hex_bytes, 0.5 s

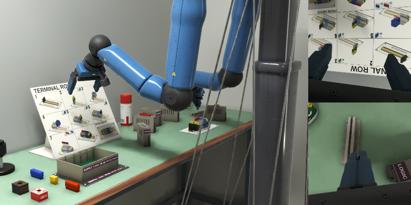R 229 414 2055, 31 71 63, 90 0 -43, 5. L -263 243 1482, -37 74 56, -83 0 -55, 94. Base. Camera 490, 0 20 98, 100 0 0

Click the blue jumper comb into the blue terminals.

4EBA053AF70C8078F6FFF800800800800800800000800800800
